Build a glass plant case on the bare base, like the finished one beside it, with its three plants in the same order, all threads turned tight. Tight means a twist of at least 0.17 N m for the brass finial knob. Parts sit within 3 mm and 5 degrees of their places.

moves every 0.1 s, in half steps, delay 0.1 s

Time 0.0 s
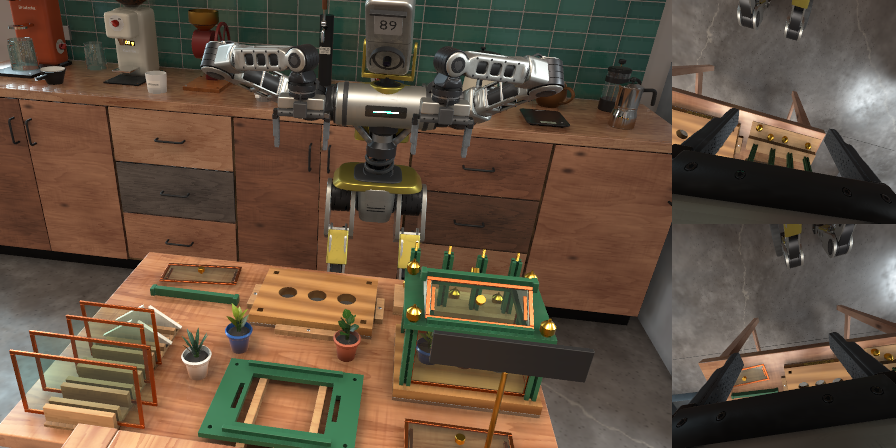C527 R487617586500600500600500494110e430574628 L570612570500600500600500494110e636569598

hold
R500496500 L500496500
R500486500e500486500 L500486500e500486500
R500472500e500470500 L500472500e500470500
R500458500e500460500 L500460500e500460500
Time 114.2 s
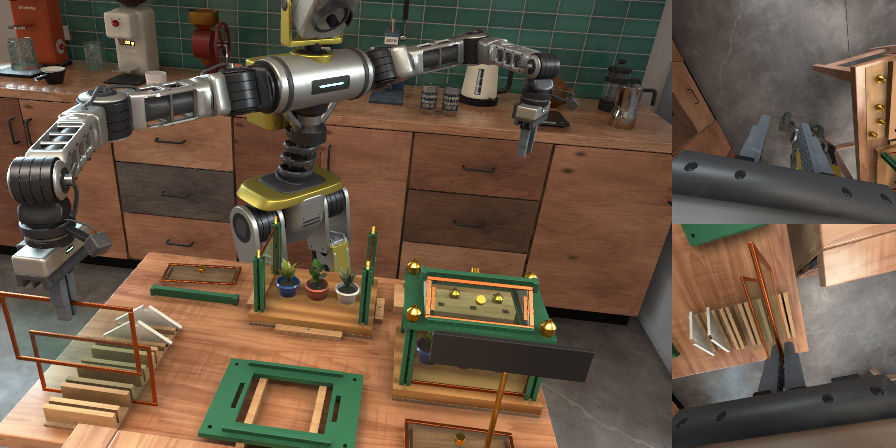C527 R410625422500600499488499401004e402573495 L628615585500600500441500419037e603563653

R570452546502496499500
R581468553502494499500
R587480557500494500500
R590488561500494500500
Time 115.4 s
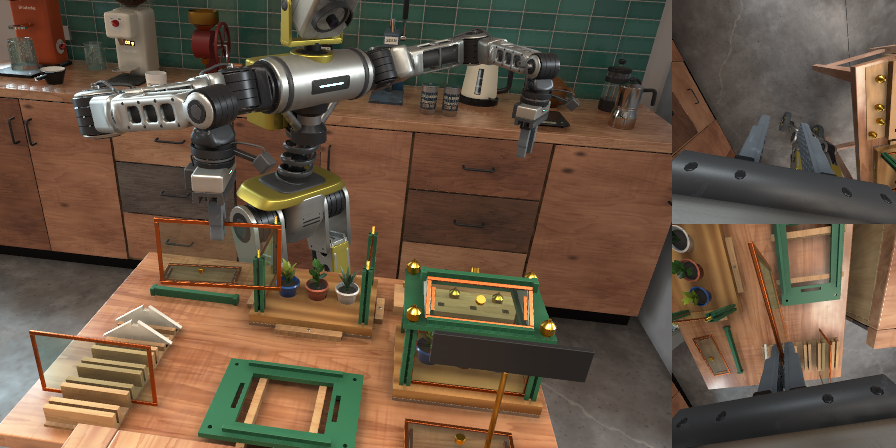C527 R467611460500600500500500400004e404571493 L628615585500600500441500419037e603563653

R590488561500494500500
R590490561500494500500
R590490561502494499500
R589490559502494499500
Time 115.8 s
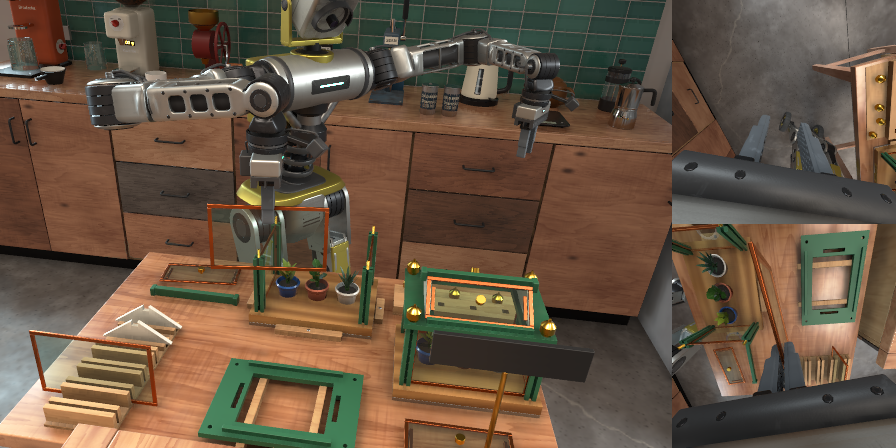C527 R486609473500600500505500400004e416564486 L628615585500600500441500419037e603563653

R590490561502494499500
R590490561500494500500e578460476
R587490559500494500500e587460482
R587490559499494498500e590466487
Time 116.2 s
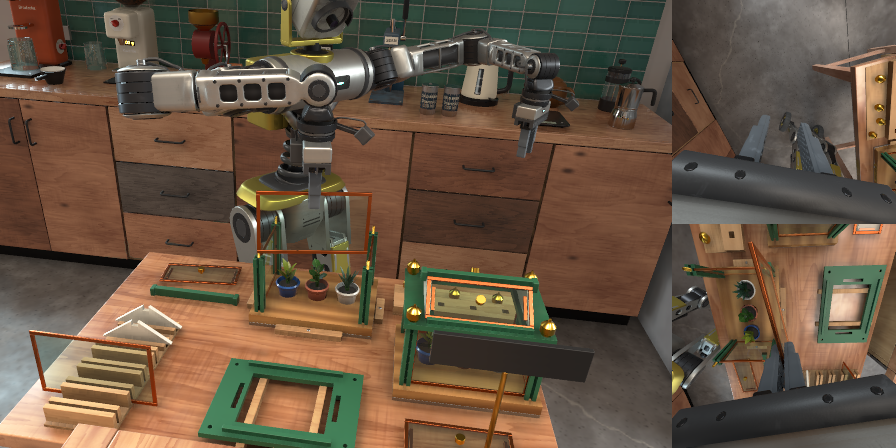C527 R503608484499600500509500400004e434556480 L628615585500600500441500419037e603563653

R584490556e586470492
R573492547502496499500e580474499
R554492537502496499500
R538494525
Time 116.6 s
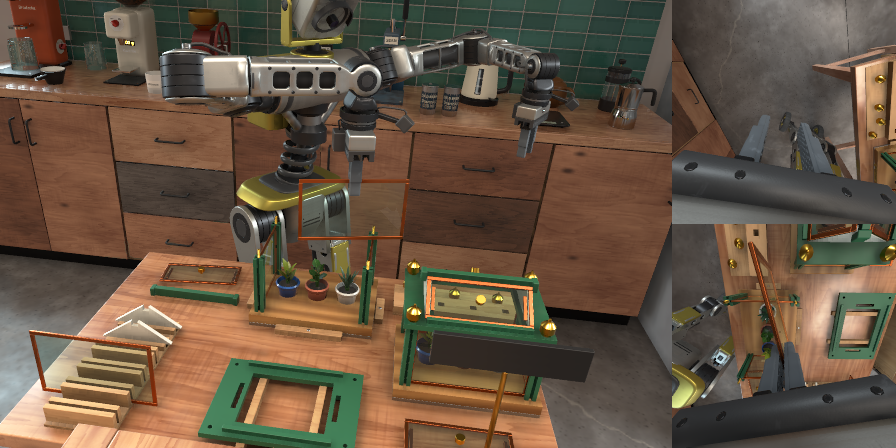C527 R520606495499600500512500401004e451550480 L628615585500600500441500419037e603563653

R522496514499498498500
R508496506
hold
hold
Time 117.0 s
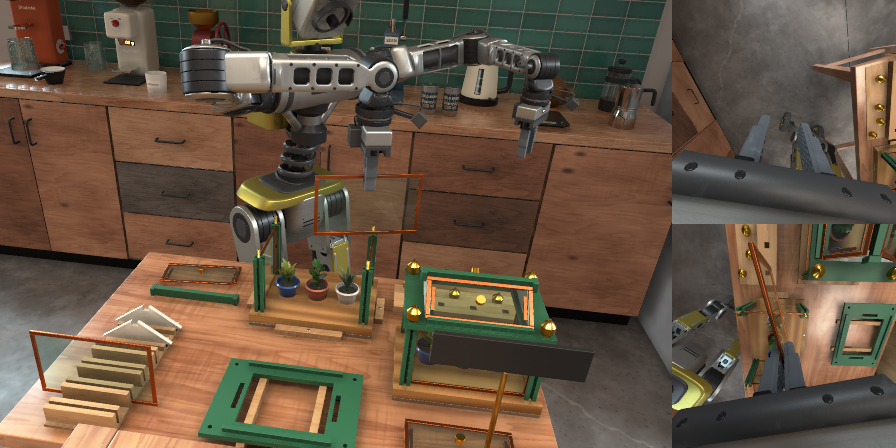C527 R524605498500600500513500401004e454550480 L628615585500600500441500419037e603563653

hold
B500500495
B501500482
R497500499 L499500498 B502500464
B503500449
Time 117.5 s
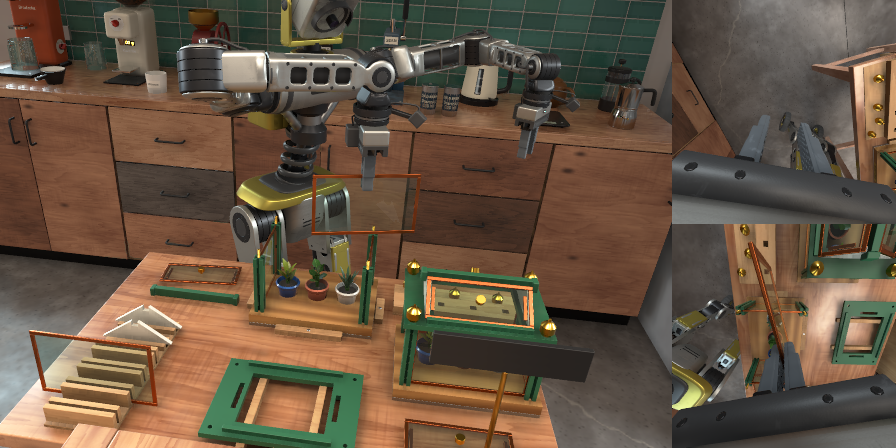C527 R520605497500600500510500400004e448550481 L628615580500600500438500422037e606563646

L499500496 B504500441
B504500441
B503500449
B502500463
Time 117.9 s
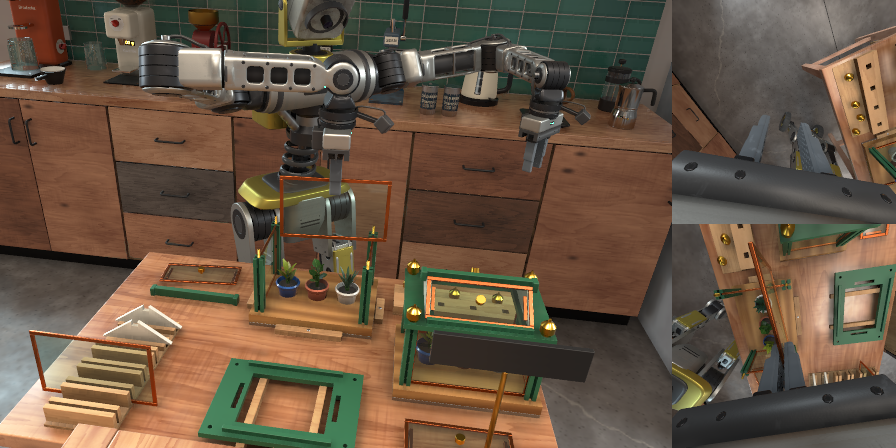C527 R503606490500600500492500400004e429550488 L624615554500600500425500433037e614563623

B501500481
L501500504
R503498501501500502500
hold
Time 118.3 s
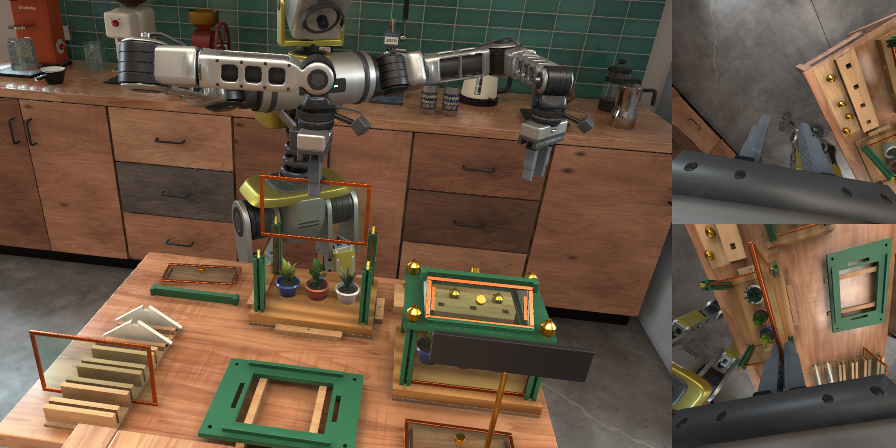C527 R498606489500600500487500401004e426550490 L622615547500600500422500437037e615563619

R500498500
hold
hold
R500512500
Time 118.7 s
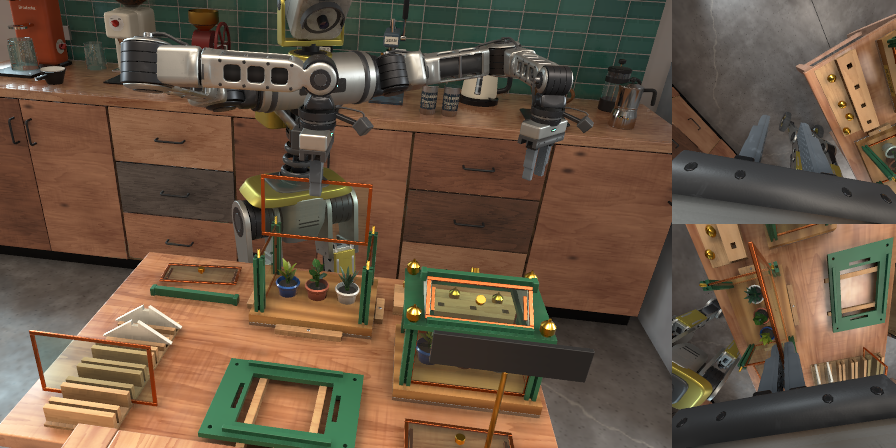C527 R499606489500600500488500401004e427550490 L622615547500600500422500437037e615563619

R497526499
R497530497
R499522498
R501512502
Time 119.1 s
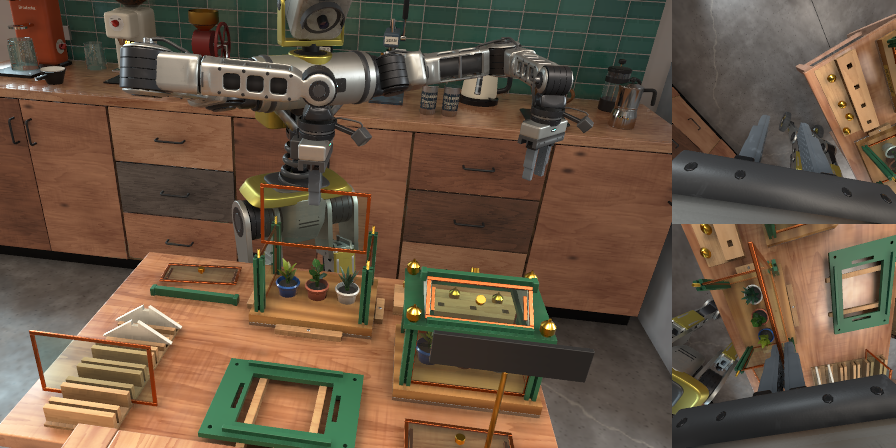C527 R498611489500600500487500401004e426552489 L622615547500600500422500437037e615563619

hold
hold
hold
R500510500
R499522498497502499500
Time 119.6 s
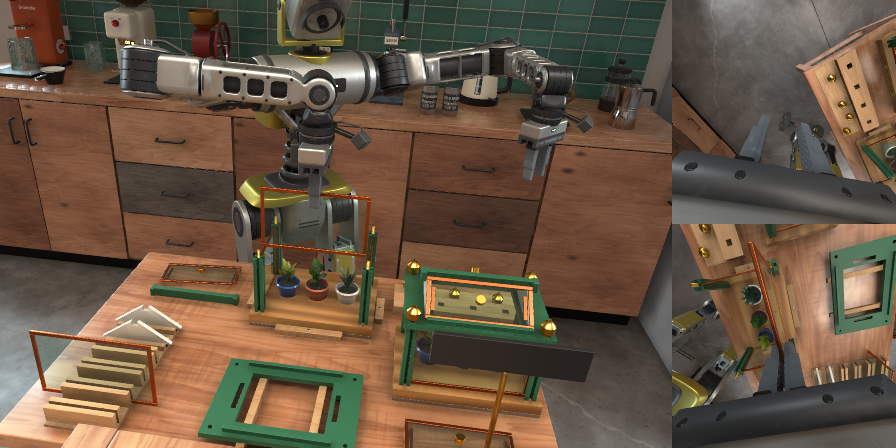C527 R498613489500600500488500401004e426553489 L622615547500600500422500437037e615563619

R499530498
R500528500
R501522502
R500514500
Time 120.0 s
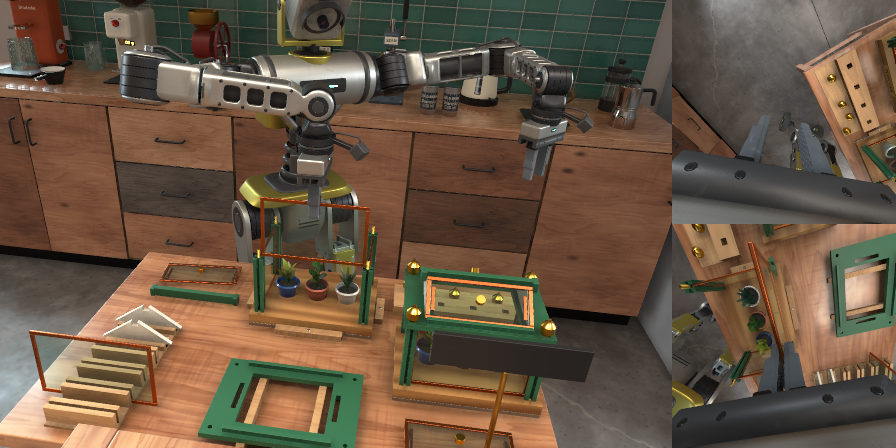C527 R498618489500600499487499401004e426556488 L622615547500600500422500437037e615563619

R500508500
hold
hold
hold
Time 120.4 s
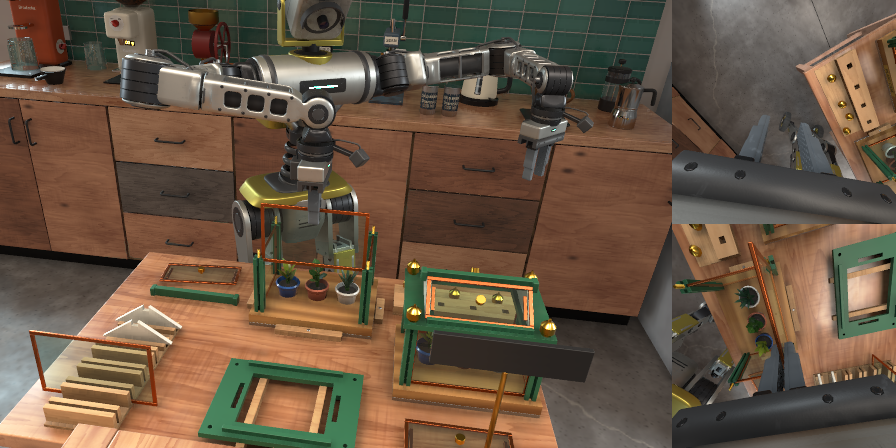C527 R498620489500600499487499401004e426556488 L622615547500600500422500437037e615563619

R500512500
R500528500
R500548500
R500558500e506522494
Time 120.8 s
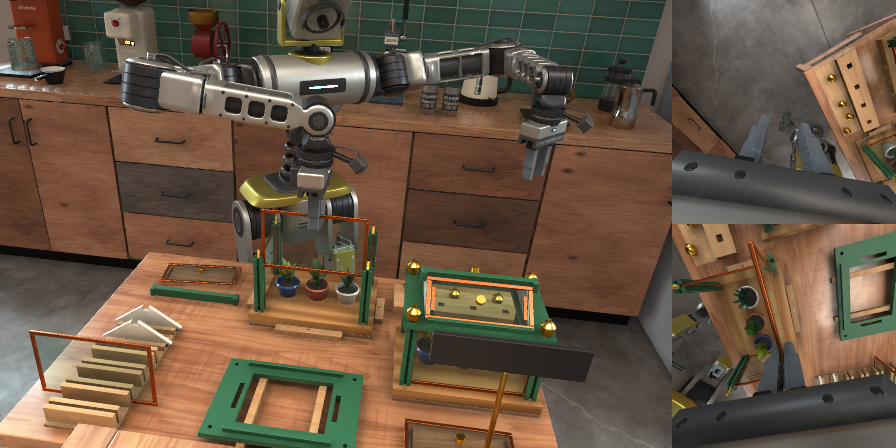C527 R498626489500600499487499401004e427559487 L622615547500600500422500437037e615563619

R500564500e513522494
R500564500e513524494
R500562500
R500560500
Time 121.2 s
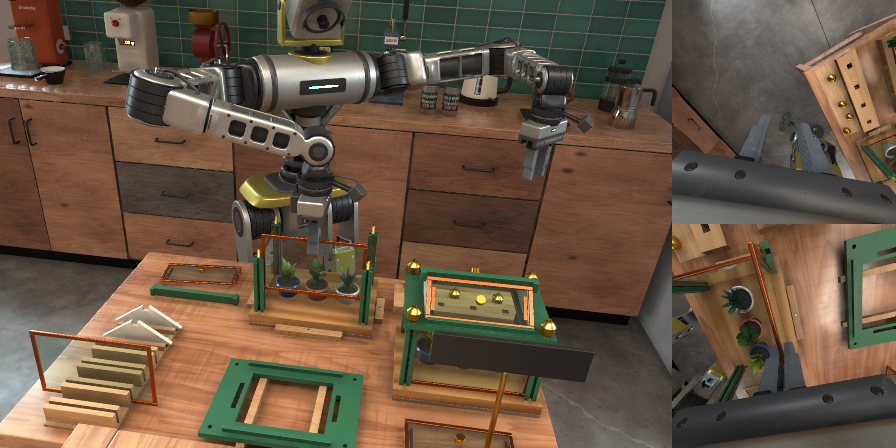C527 R498641489500600499487499401004e429564486 L622615547500600500422500437037e615563619

R500550500
R500538500
R500526500500500500500
R500516500
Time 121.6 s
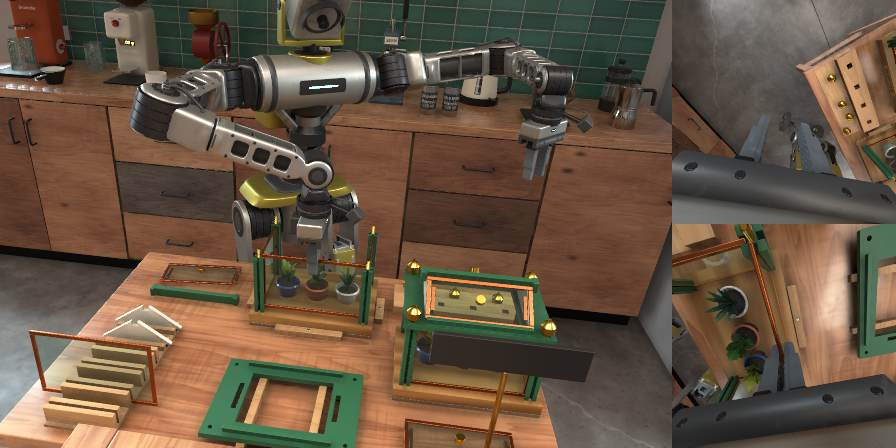C527 R498650489500600500487500401004e431569485 L622615547500600500422500437037e615563619

R500508500
hold
hold
R498502501500500500526
hold
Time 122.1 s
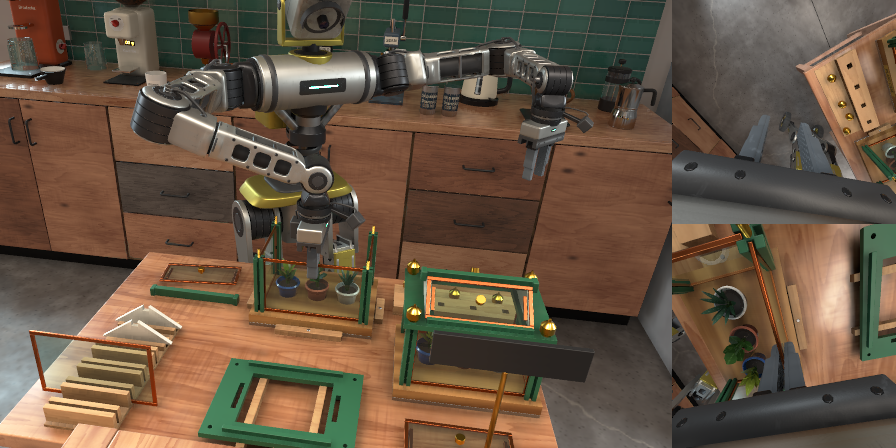C527 R498651489500600500487500401009e431570485 L622615547500600500422500437037e615563619

hold
hold
R500490500
R500472500
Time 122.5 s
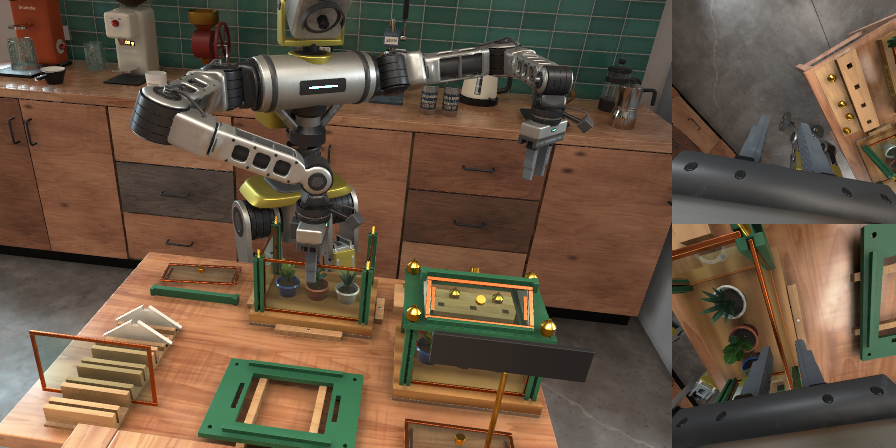C527 R498650489500600500487500401030e431569485 L622615547500600500422500437037e615563619

R500448500
R497428499
R489418493e476460510
R476416485e463460515
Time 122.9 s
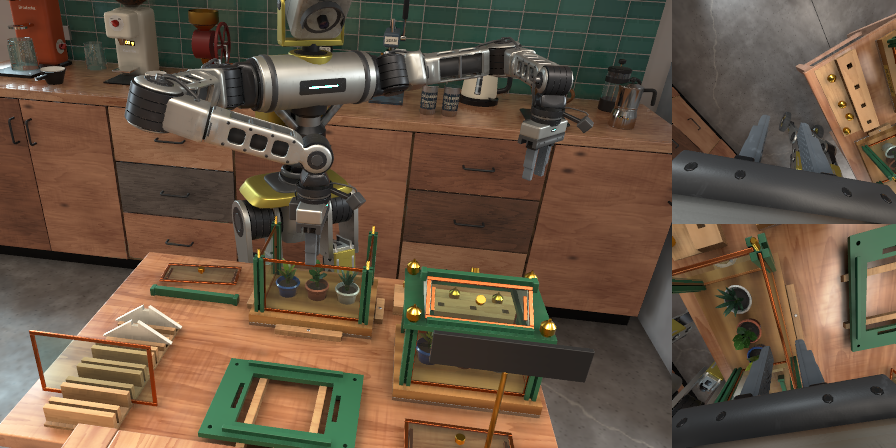C527 R497636488500600499487499401030e427563486 L622615547500600500422500437037e615563619

R457432472e451474518
R435456458e432494523
R420482449e425506527
R414504444
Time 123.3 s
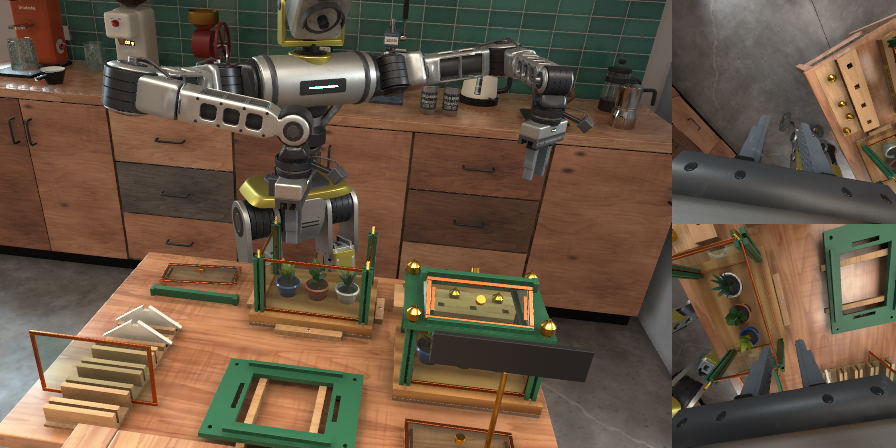C527 R484626480500600500487500401030e413560491 L622615547500600500422500437037e615563619

R412518445
R412524445
R411526443
R411524443
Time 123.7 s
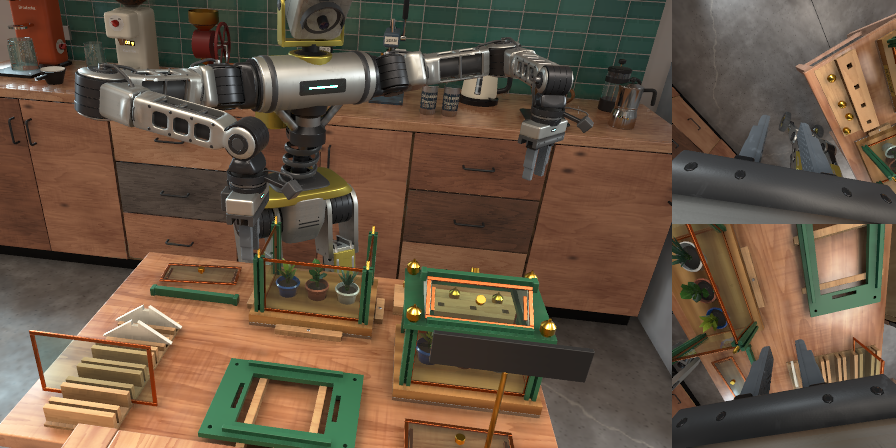C527 R465630468500600500487500401030e400566498 L622615547500600500422500437037e615563619

R412524445
R414524444e468508525
R414524444
R413522443
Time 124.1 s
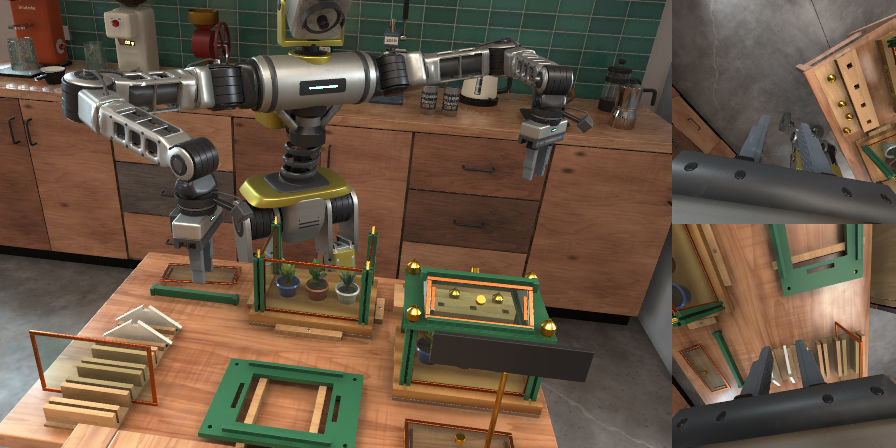C527 R446635456500600500487500401030e392569504 L622615547500600500422500437037e615563619

R412524445
R414522444
R414522444
R411522443
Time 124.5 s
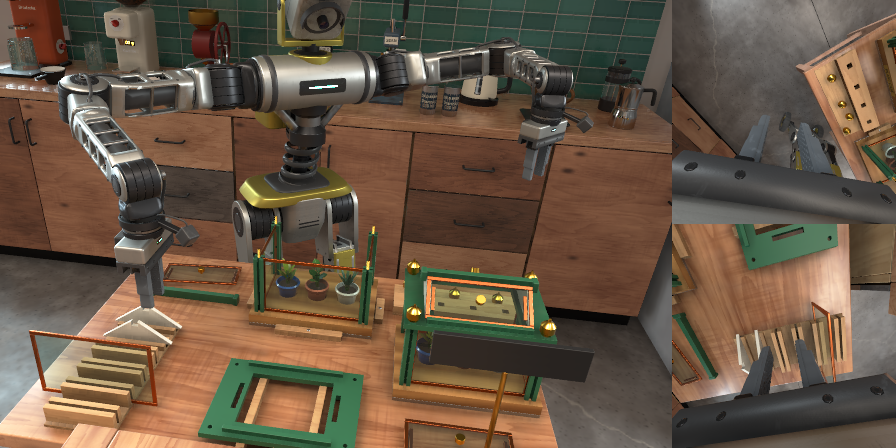C527 R424641443500600500487500401030e390571505 L622615548500600500422500437037e615563619

R417522448
R430520454
R446514465
R464508474
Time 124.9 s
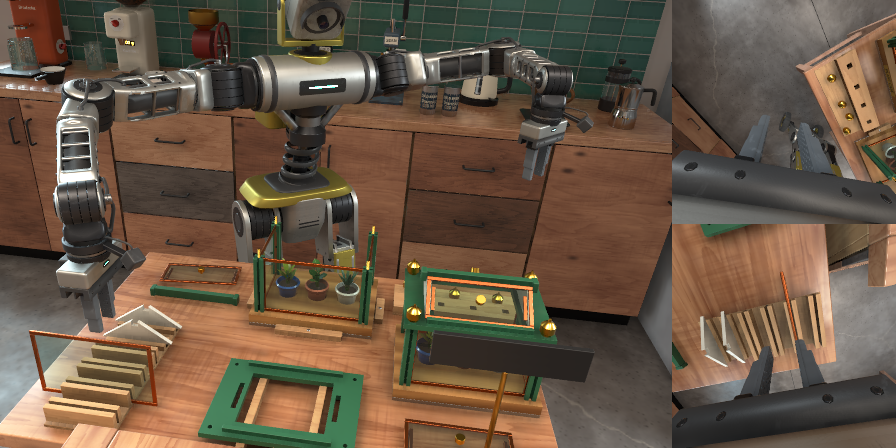C527 R411645435500600500487500401030e393573503 L622615547500600500422500437037e615563619

R480504485
R492502494
hold
hold
